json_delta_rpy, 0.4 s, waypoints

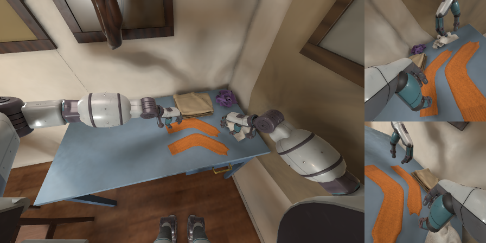R 528 -280 921, 9 4 -99, 82 57 10, 40, tips 21 28 153, 30 88 155, 6 88 155. L 576 51 907, 5 -4 -100, -63 77 -6, 40, tips 21 -28 153, 30 -88 155, 6 -89 155. Base. Head 0 52. Camera 102 0 1541, 62 0 -79, 0 -100 0

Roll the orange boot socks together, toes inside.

{"right": {"position": {"x": 42.9, "y": 53.2, "z": -46.6}, "rotation": {"roll": -1.2, "pitch": 4.0, "yaw": 17.1}, "thumb": {"thumb_x": 0.2, "thumb_y": -0.1, "thumb_z": 0.0}, "index": {"index_x": 0.0, "index_y": 0.1, "index_z": 0.0}, "middle": {"middle_x": 0.0, "middle_y": 0.1, "middle_z": 0.0}}, "left": {"position": {"x": 31.1, "y": 23.9, "z": -41.0}, "rotation": {"roll": 1.7, "pitch": 2.3, "yaw": -11.9}, "thumb": {"thumb_x": 0.1, "thumb_y": 0.1, "thumb_z": 0.0}, "index": {"index_x": 0.0, "index_y": -0.1, "index_z": 0.0}, "middle": {"middle_x": 0.0, "middle_y": -0.1, "middle_z": 0.0}}, "base": {"forward": 0.1, "left": 0.0, "turn_left": 0.0}, "head": {"pan": 0.1, "tilt": 0.0}}
